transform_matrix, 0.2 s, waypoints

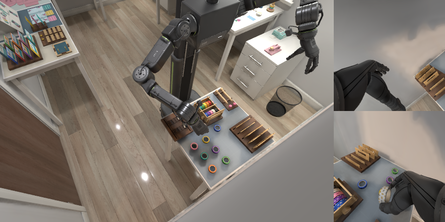R 490 -320 137, -26 39 -88, 96 16 -22, 23, tips 13 15 104, 13 63 105, 5 38 53, -9 35 47, -18 35 43. L 562 92 436, 0 0 -100, -100 0 0, 81, tips 13 10 103, 18 -89 104, 3 -90 105, -11 -90 102, -24 -88 86. Base. Camera 760 -721 986, -45 29 -84, 53 85 1
right matrix: -0.058 0.963 -0.264 0.490 0.907 0.162 0.389 -0.320 0.417 -0.217 -0.883 0.137; gripper: 0.023; thumb: 0.013 0.015 0.104; index: 0.013 0.063 0.105; middle: 0.005 0.038 0.053; ring: -0.009 0.035 0.047; little: -0.018 0.035 0.043
left matrix: 0.000 -1.000 -0.003 0.562 -1.000 0.000 0.000 0.092 0.000 0.003 -1.000 0.436; gripper: 0.081; thumb: 0.013 0.010 0.103; index: 0.018 -0.089 0.104; middle: 0.003 -0.090 0.105; ring: -0.011 -0.090 0.102; little: -0.024 -0.088 0.086
base: 0.000 0.000 0.000

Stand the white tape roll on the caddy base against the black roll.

right matrix: 0.002 0.989 -0.148 0.446 0.738 0.099 0.668 -0.349 0.675 -0.111 -0.729 0.142; gripper: 0.008; thumb: 0.014 0.030 0.101; index: 0.014 0.048 0.102; middle: 0.005 0.037 0.054; little: -0.018 0.034 0.043
left matrix: 0.000 -1.000 -0.001 0.561 -1.000 0.000 0.000 0.092 0.000 0.001 -1.000 0.437
base: 0.000 0.000 0.001
